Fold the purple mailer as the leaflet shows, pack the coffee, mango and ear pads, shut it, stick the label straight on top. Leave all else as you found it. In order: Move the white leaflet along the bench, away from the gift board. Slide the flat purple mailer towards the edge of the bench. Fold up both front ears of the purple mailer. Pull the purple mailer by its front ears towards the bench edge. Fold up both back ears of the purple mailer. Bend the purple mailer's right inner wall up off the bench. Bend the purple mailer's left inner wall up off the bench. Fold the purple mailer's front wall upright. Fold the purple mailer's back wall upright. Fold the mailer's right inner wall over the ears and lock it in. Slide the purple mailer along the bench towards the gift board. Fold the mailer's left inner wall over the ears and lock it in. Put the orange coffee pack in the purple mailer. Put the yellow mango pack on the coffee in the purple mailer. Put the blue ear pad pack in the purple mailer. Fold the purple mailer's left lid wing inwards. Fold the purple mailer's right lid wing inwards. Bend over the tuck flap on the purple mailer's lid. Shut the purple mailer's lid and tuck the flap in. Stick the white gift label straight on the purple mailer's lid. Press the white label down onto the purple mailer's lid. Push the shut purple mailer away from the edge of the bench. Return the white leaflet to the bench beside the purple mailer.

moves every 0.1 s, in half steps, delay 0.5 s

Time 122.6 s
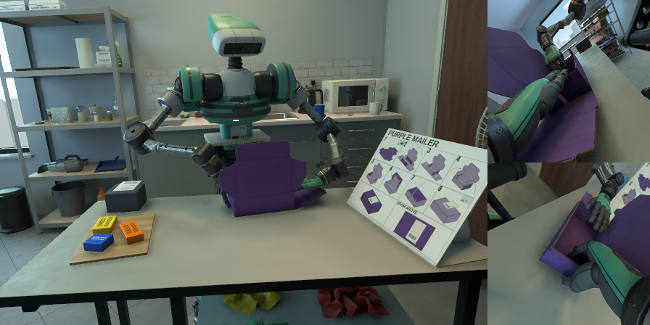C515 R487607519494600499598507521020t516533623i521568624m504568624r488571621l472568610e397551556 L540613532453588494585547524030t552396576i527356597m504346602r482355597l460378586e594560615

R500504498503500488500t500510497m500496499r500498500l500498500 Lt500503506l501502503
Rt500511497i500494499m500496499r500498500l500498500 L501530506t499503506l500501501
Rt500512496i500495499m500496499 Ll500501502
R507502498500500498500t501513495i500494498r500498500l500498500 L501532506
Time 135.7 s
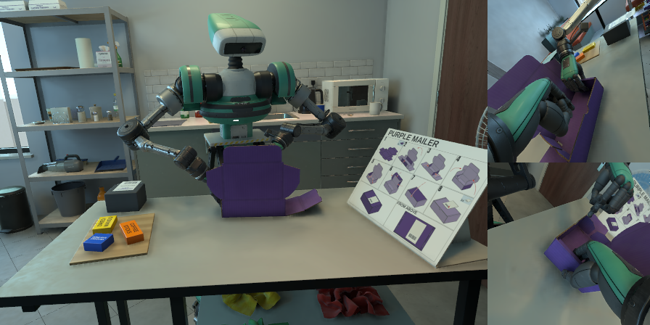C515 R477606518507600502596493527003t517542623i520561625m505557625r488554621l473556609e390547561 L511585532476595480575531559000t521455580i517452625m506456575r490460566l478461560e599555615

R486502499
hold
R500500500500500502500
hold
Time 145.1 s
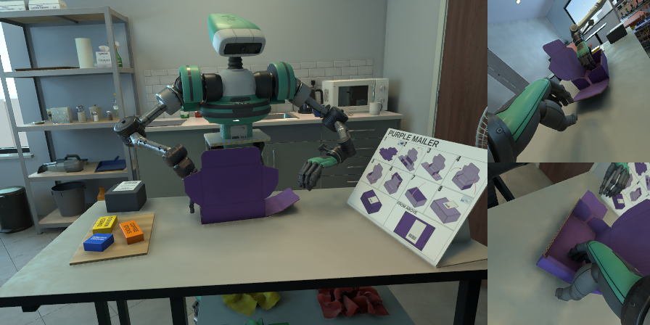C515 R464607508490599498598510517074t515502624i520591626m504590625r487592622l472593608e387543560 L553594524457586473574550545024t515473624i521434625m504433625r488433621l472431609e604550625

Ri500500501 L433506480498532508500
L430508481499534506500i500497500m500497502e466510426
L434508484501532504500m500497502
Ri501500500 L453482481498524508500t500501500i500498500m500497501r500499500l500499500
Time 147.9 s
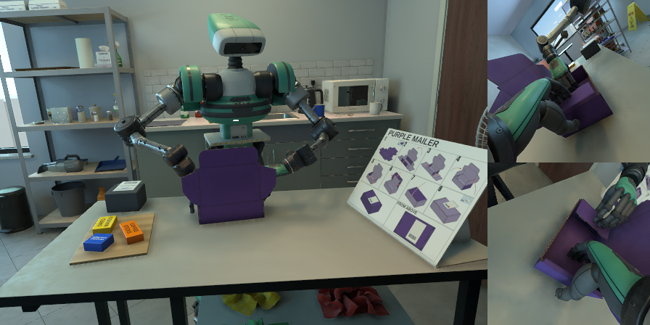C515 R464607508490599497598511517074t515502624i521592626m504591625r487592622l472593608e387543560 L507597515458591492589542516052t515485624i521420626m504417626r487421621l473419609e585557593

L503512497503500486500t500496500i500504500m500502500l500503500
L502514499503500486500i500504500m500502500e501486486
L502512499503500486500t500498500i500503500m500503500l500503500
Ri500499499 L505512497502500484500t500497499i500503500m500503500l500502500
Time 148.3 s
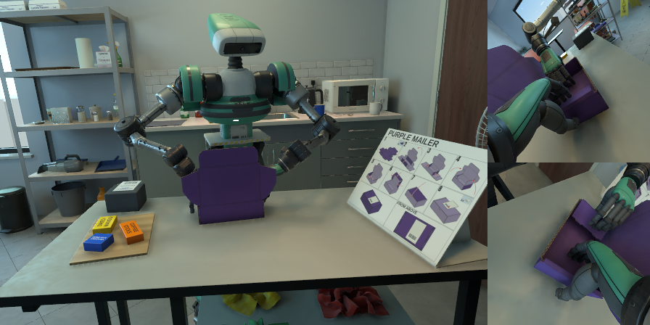C515 R464607508490599497598511517074t515502624i521592626m504591625r487592622l472593608e387543560 L508600515473596495595527517045t515481624i521420625m504421625r487425621l473423609e586554589

L505512497502500484500i500503500l500502500
L502512499504500484500t500498500i500503500m500502500l500502500
Rm499512501 L503516497505500481500i500503500
L503520495504500476500t500499500i500503500
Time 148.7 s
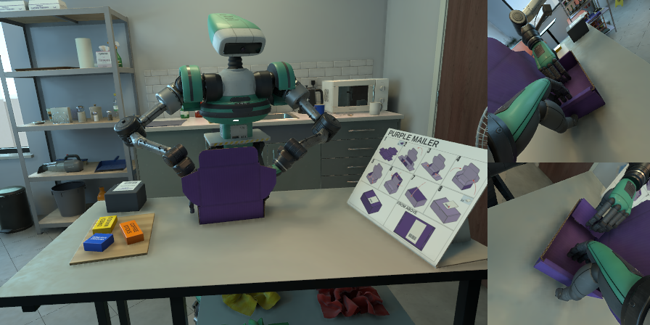C515 R464607508490599497598511517074t515502624i521592626m504591625r487592622l472593608e387543560 L508602515484599497597517518036t515475624i521426625m504423625r488425621l473425609e585552586

L503518497503500480500t500497500i500504500m500502500l500502500
L504512499t500496500i500505500r500501500
Ri500501501 L508510500t500496499i500506499m500503500
R500520502 L511508498501500506500t500495499i500507499m500503500l500502500
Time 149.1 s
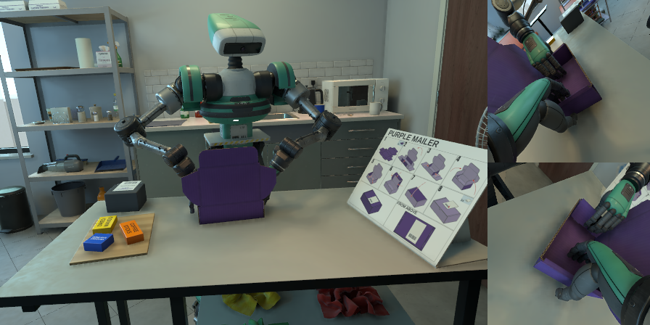C515 R464607508490599497598511517074t515502624i521591625m504591625r487592622l472593608e387543560 L509604515495600499598505518031t516472623i521427625m504426625r488425621l473428609e585550584

L511506498499500512500t500494499i499507499m500504500r500501500
Ri500499500 L510504500498500518500t500495499i499507499r500501500l500502500
Rm499509502 L506504499498500518500t500494498i500508499m500504499r500501500l500502500
L504502499499500512500t501494498i500509498m500505499r500501500l500502500
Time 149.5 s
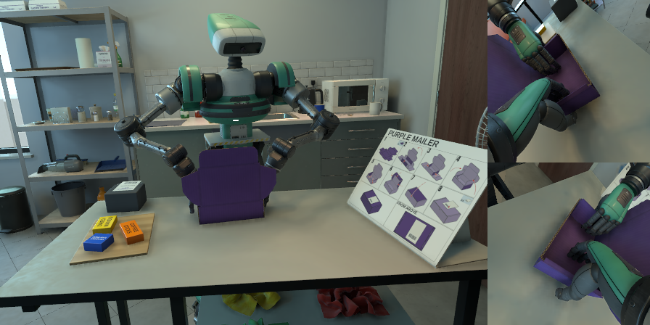C515 R463607508490599497598511517074t515502624i521591625m504592625r487592622l472593608e387543560 L510607515508600501598492518027t516470623i521428625m504427625r488426621l472430609e582549580

Ri500498500m499508502 L504502499499500506500t501493498i500510498r500502500
Ri500499500 Lt501492498i500510498m500505499l500501500
Lt501491497i500511497r500502500l500502500
Ri500501500m498507502 Lt501490496i499512497m501506498r500502500
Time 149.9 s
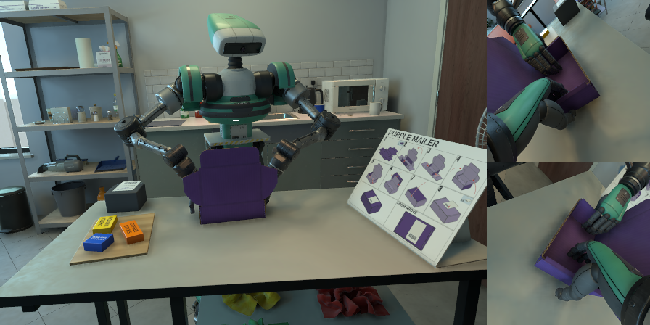C515 R464607508490599497598510517076t515502624i521593625m504594625r487592622l472593608e388543560 L511608515500600500598500518019t516464622i521431625m504430625r488427621l472432609e584550583

Lt501488496i499512497r500502500
Rm498506502 Li499513497m500506498r500502500l501502500
Lt502487495m500506498r500502500
Lt502486495i500514496m500507498r500502500l500503499
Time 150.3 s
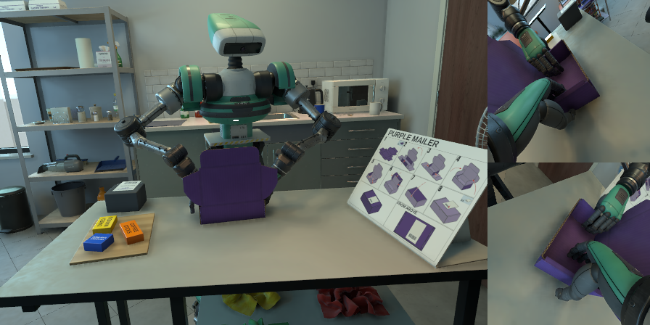C515 R464607508490599497598510517075t515502624i521591625m504594625r487592622l472593608e387543560 L511608515494600499598506518016t516463622i521432625m504431625r488429621l472433609e585551585

Rm499506502 Lt502484494i500515496r500502500
Rm499505502 Lt502483493i500515495m500507498r500503500
Lt502482493i499516495m500507498
Lt502481492m501508498r500503499
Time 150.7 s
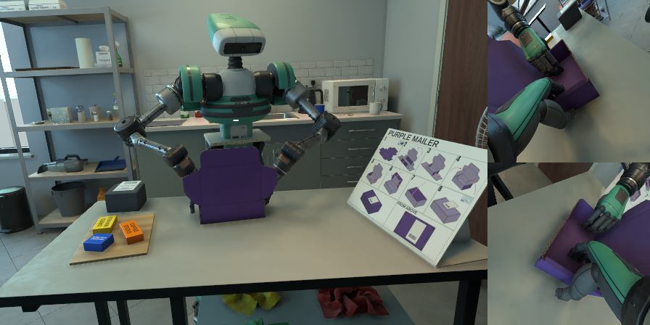C515 R464607508490599497598510517075t515502624i521591625m504593625r487592622l472593608e387543560 L511608515494600499598506518014t515462622i521434625m504433625r488431621l472434610e585551585

Rm499505502 Lt503480491i499517494m501508497r500503499
Lt503479490i500518494m501508497r500503499
Rm499504502 Lt503478490m500509497
Lt503477490i500518494
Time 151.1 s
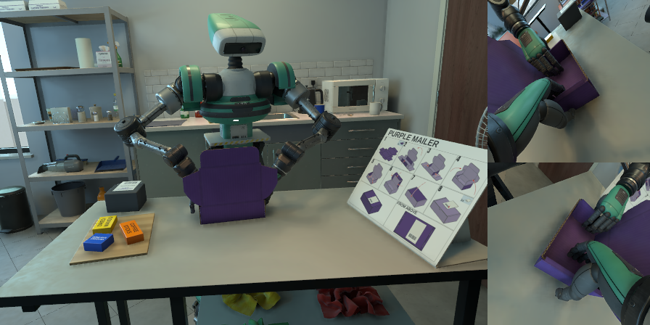C515 R464607508490599497598510517075t515502624i521591625m504593625r487592622l472593608e387543560 L511608515494600499598506518011t516461622i521435625m504434625r488433621l472436609e585551585

Lt503476489i499519493r500503499l501502500
Lt504475488i499520493m500509496
Rm499504502 Lt504474487i499520492m500510496
L496498499
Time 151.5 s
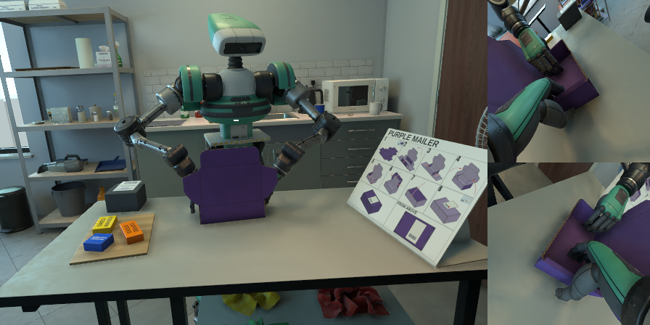C515 R464607508490599497598510517075t515502624i521591625m504593625r487592622l472593608e388543560 L511608515494600499598506518010t516460621i520436625m504435625r487435621l472436609e585551585

hold
Rm499504502
hold
Rm499503502
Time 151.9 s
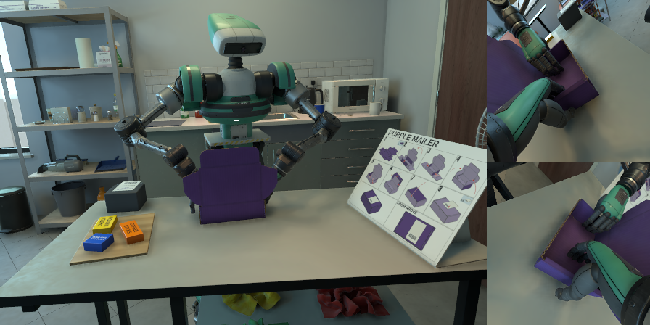C515 R464607508490599497598510517075t515502624i521591625m504592625r487592622l472593608e388543560 L512608515494600499598506518008t516459622i521437625m504436625r487435621l472436609e585551585

R493516502
R494486501
R496448501m499503502
R502416499m500499500 L498498500500500502500
R504410501m501497498 Li499521492m501509496l500501500
R507436504499508494500m501497498
R509470506499518485500e476476515
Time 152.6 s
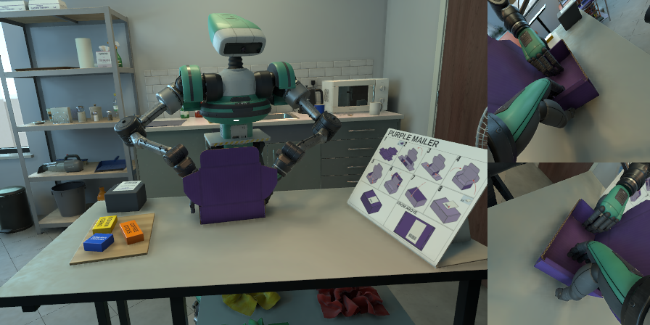C515 R464606508490599497598511517075t515502624i521592625m503593626r487592622l472593608e387543560 L511608515494600499598506518007t516459622i521438625m503437625r487436621l472437609e585551585

R507490506499522479500
R506494508499522477500 Lt502477488i499522491m501510495l500502500
R510494509499524477500 L500500500
R510494509499524477500
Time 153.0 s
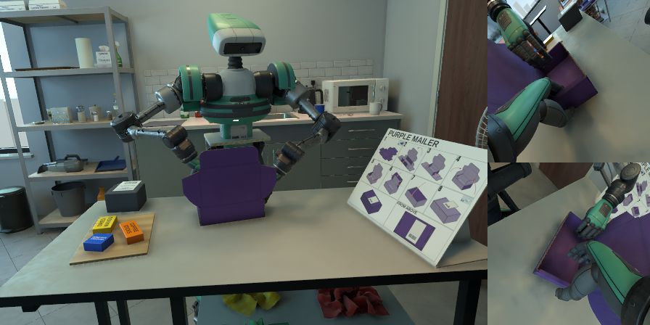C515 R464590508488599497598512516075t515502624i521592625m504592626r487592622l472593608e386538558 L511608515493600499598507518006t516457621i521437625m504437625r487437621l473437609e585552585

R509494506499522477500 Lm500509496r501502500l501502500
R508494508497522479500
R510494509497524479500
R508496508499522479500
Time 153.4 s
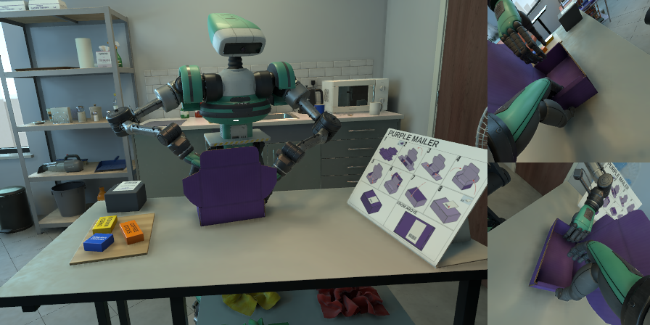C515 R466587509503600498600497500075t515502624i521592625m504592625r487592622l472593608e380533563 L511608515493600499598507518005t516457621i520437625m504437625r487437620l472438609e585552585

R505498505499514485500
hold
hold
hold
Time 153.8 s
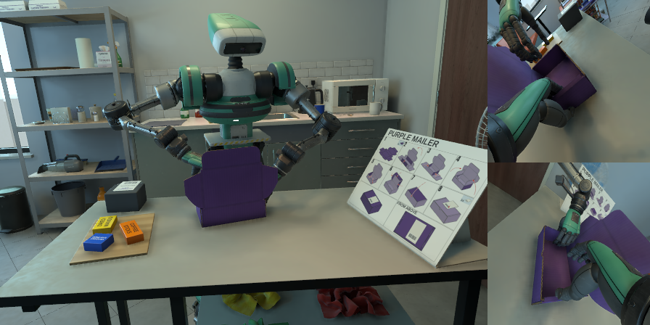C515 R469586511519598495597481483075t515502624i521592625m504592625r487592622l472593608e375528569 L511608515493600499598507518005t516457621i519437625m504438625r488438621l473440609e585552585

Rt513505502i501507499m500503500 Lt502478489i501523490r500502500l500501500
Rt543531496i502522494m500518500r499509499l499502499
Rt555557480i504535486m500539494r498519497l496509496
Rt539575461i504538477m500548484r496539486l491522486
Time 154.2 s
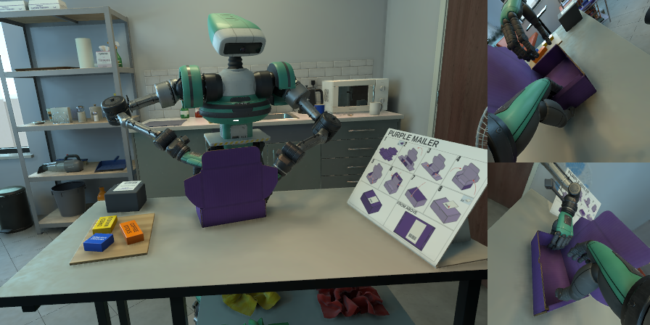C515 R470585512526596492593472475075t515502624i521592625m504592625r487592622l472593608e372523571 L511608515493600499598507518005t516457621i519437625m504438625r488438621l473440609e585552585

Rt498573454i503525482m500535482r496541479l489526480 Lt501478489i499522491r500503499l500499500
Rt482548468i502513489m500516489r497529481l492518485
Rt485521486i501506494m501507493r499510492l496509491
Rt494502500i498495505m500498502r500501500 Lt501478489l500502499
Rt498488509i491466523m499467517r500483512l500495504
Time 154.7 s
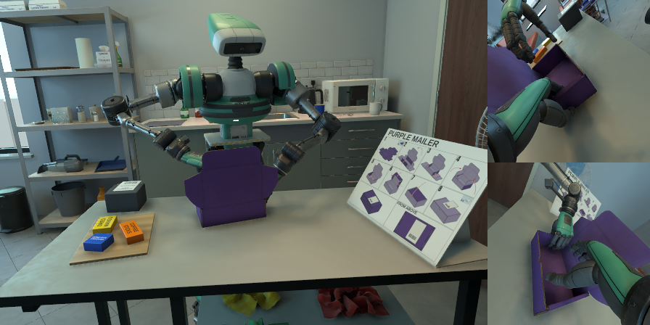C515 R470585512526596492593473475068t558530620i523614619m504613625r486602621l471595607e372523571 L511608515493600499598507518005t517457621i521437625m504438624r488439621l473440609e585552585

Rt492474513i490433528m500417508r504432517l505462517
Rt481462509i494423516m502408472r507405484l513428500
Rt469456497i500442501m503438453r506425450l515430468
Rt476468494i502472496r504468456l506461457
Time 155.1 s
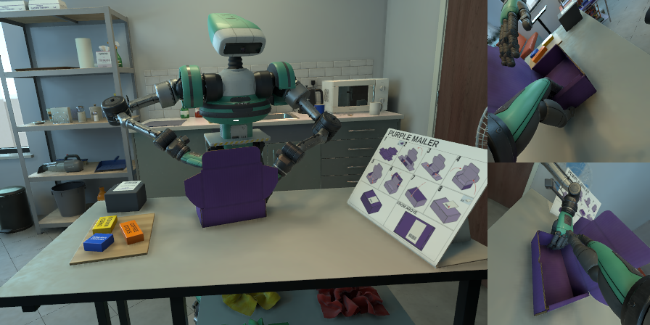C515 R470585512526596492593473475027t559602575i526641600m504648608r483643600l461620589e372523571 L511608515493600499598507518005t516457621i519437625m504438624r488439621l473440609e585552585

Rt486482494i501492498r501495481l505491474
Rt494496497i500495499m500499493r500500494l503500492
R503500503t496497498i500497499r500501495l501501496 Lt500479490i501523490
R527500515499506498500t498498499
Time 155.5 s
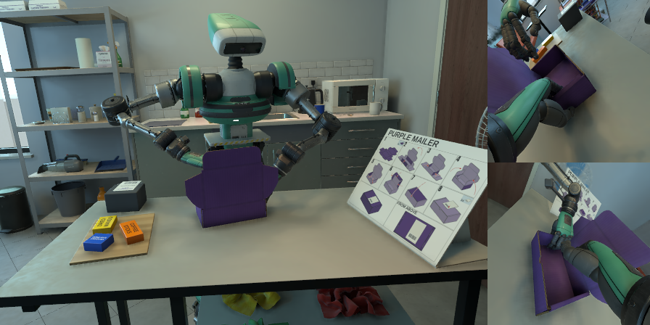C515 R470585512526596492593473475000t547578588i516578629m504565613r486571615l472578604e372523571 L511608515493600499598507518005t516457621i519437625m504438624r488440621l473441609e585552585

R555502530498512493500
R569502539498514491500t499500500 Li498521491
R570500541496514491500
R570500541496514491500
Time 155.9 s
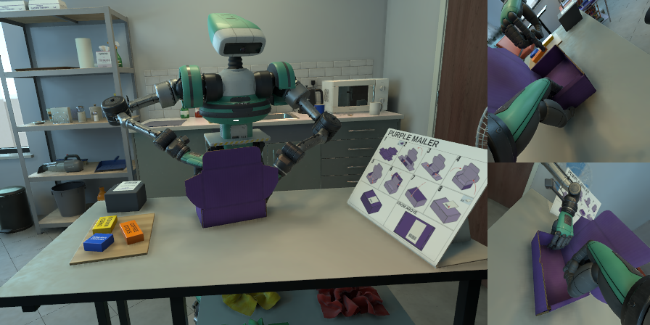C515 R470585512526596492593473475000t524546581i517550625m506544578r490540570l477538563e372523571 L511608515493600499598507518005t516457621i519437625m504438624r488440621l473441609e585552585

R570502541496514491500
R571500540496514491500
R567500537496514493500e553600546
R542500522497510495500e539566534
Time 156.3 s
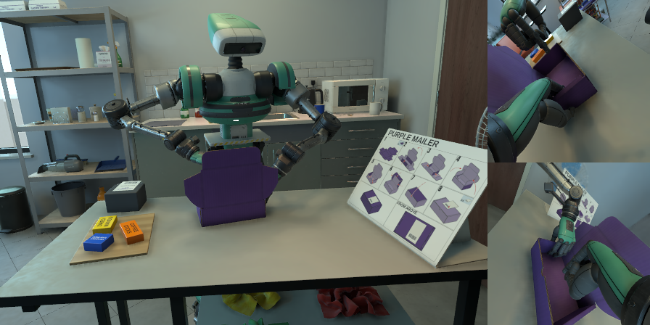C515 R480586517529595490590469469000t522544580i517546624m506544574r490540566l478539560e374528571 L511608515493600499598507518005t517458621i522438625m504439624r488440621l473441609e585552585

R515500508e515524514
Re501502502
hold
hold
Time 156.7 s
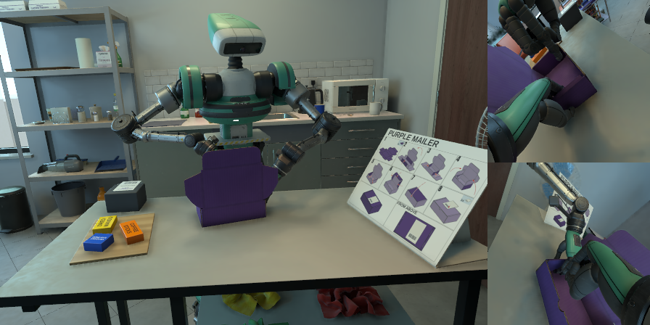C515 R495585526535592484584462461000t521544580i517546624m506544574r490540566l478539560e380545575 L511608515493600499598507518005t516458621i521438625m504439624r488440621l473441609e585552585

hold
R514508501500502500500
R525518500500504500500
R520522501
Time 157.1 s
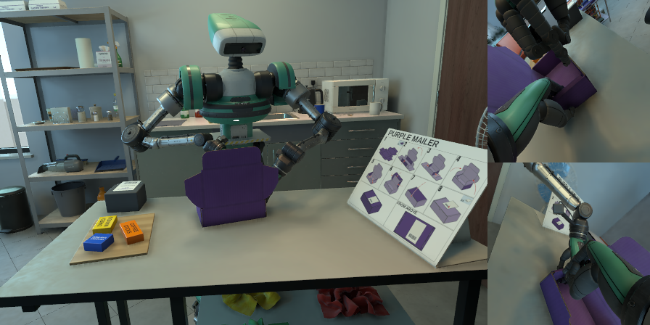C515 R501585528536591481581459457000t521544580i517546624m506544574r490540566l478539560e386554580 L511608515493600499598507518005t516458621i521438625m504439624r488440621l473441609e585552585

R506522501
R500514502
Lt499479490i499522490m501507497l501500500
hold
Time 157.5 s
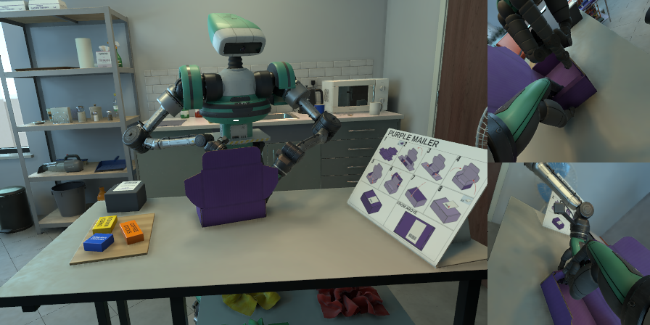C515 R503587529536591481580459457000t521544580i517546624m506544574r490540566l478539560e387555580 L511608515493600499598507518005t516458621i521438625m504439624r488440621l473441609e585551585

hold
R498506500
R497514497
R497518497
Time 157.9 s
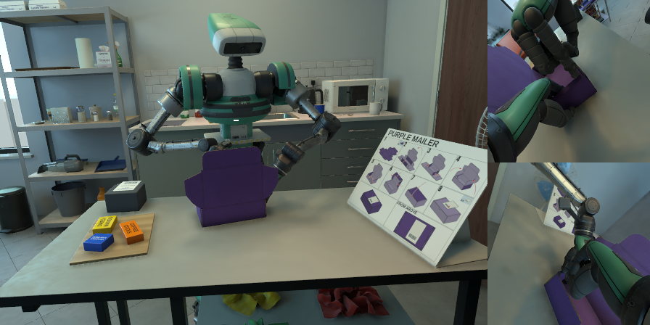C515 R504590529536591481580459456000t521544580i517546624m506544574r490540566l478539560e390558582 L511608515493600499598507518005t516458621i521438625m504439624r488440621l473441609e585551585

R496520499i500502501
R494526499500502502500
R495532497i499502501
hold
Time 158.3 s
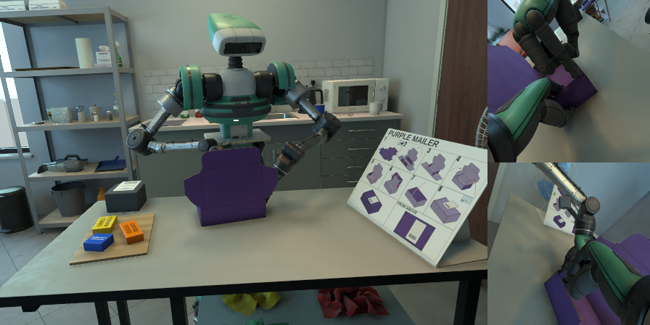C515 R504591528536591481580459456000t521544580i517546624m506544574r490540566l478539560e390558582 L511608515493600499598507518004t516458621i522438625m505439624r488439621l473440609e585551585

R497532495
R497532495i499502501
Ri499503501
hold
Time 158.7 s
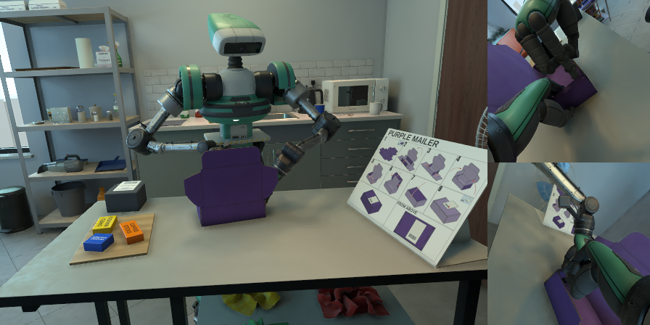C515 R504592528537590479579457456000t521544580i518548625m506544574r490540566l478539560e389558583 L511608515494600499598507518003t516457621i522439625m505439624r488440621l473440609e585551585

Ri500502500
hold
R498536493i500501500 Lt500478490i498522490m500507497r500503499
R495540495
Ri500500501
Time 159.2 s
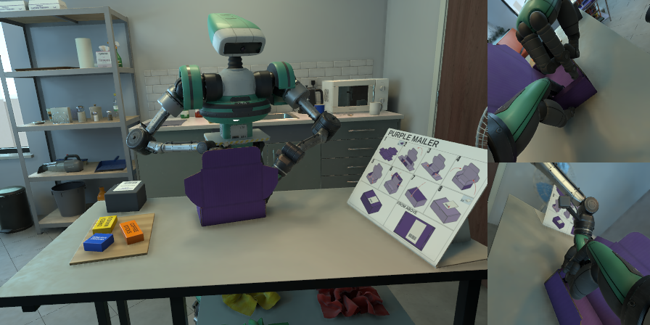C515 R504592529538590479579457457000t521544580i517548625m506544574r490540566l478539560e389558583 L511608515494600499598507518003t516458621i522439625m505439624r488440621l473440609e585552585

R495540495i499501501
Ri500498500
Ri499500500
hold
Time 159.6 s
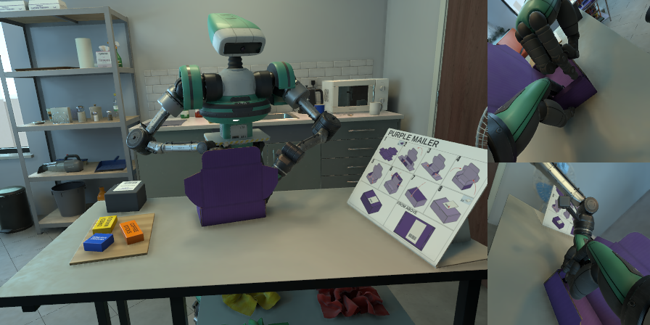C515 R504592528538590479579456457000t521544580i517548624m506544574r490540566l478539560e389558583 L511608515494600499598507518003t516458621i522439625m505439624r488440621l473440609e585552585

hold
Lt500489496i499511496m500504499r500502499
Lt500499500i500500501m500500501r500499500
Lt500501500i500499500m500499500l500499500
Lt500501499i500498499m500498499r500498500l500498500
Lt500501499i500498499m500498499r500497500l500497500
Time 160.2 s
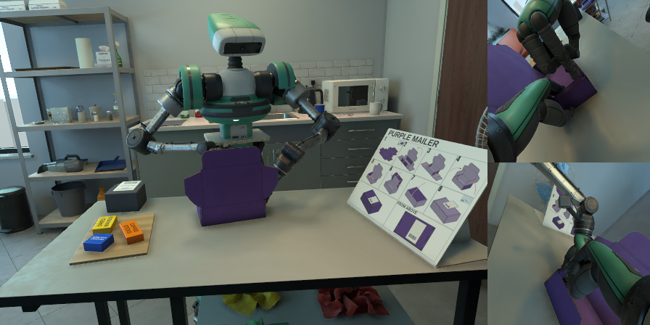C515 R504592529539590479579456457000t521544580i517548625m506544574r490540566l478539560e389558583 L511608515494600498598507518003t516458622i522439625m504440624r488440621l473440609e584552585

Ri500499500 Lt501501500i500498500m500497500l500497500
Lm500499500r500499500
Li500501500m500501500
hold
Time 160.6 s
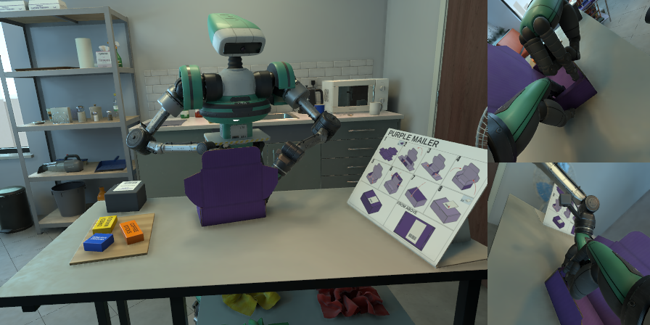C515 R504592529538590479579456457000t521544580i517548625m506544574r490540566l478539560e389558583 L511608516493600499598507518007t515460623i522438626m504439625r488439621l473440609e585551585

Lt500504500m500500501l500497500
Lt499506501i499500500r500499501
Lt499507501i499499500m500499500l499497500
Lt500505502m500499500r500499501
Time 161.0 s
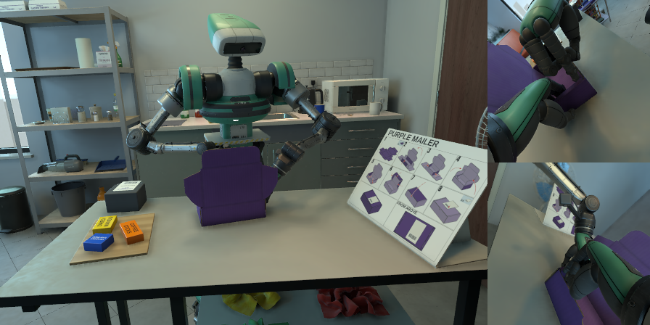C515 R504592529538590479579456457000t521544580i517548625m506544574r490540566l478539560e389558583 L511608516493600499598507518011t516462622i522436625m504436624r488437621l473437609e585551585

Lt500503501r500499500
hold
Ri500499499 Lt500501500
hold
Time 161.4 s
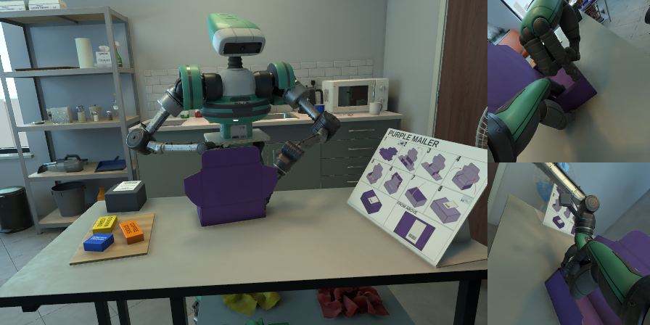C515 R504592529538590479579456457000t521544580i517548625m506544574r490540566l478539560e389558583 L511608516493600499598507518015t515466623i522437625m504437625r488436621l473434609e585552585

Ri500497499
Ri499502501
Ri500501501 L503504495
Ri500498499
hold
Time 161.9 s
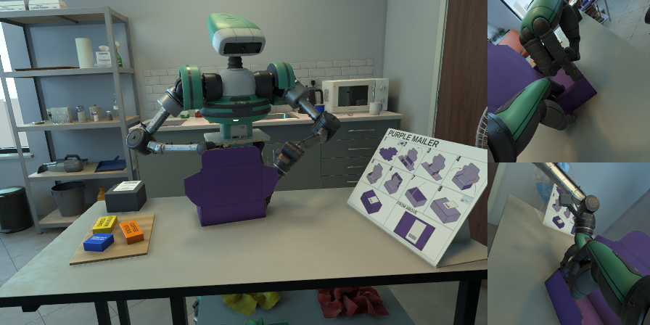C515 R504592528538590479579456457000t521544580i517549625m506544574r490540566l478539560e389558583 L511608516493600499598507518020t515470624i521436625m504436625r488435621l472433609e585551585

hold
R480508489i500499500 Lt500506500i500494500m500494500r500494500l500494500
R459484484
R441466473502500507500i500498499
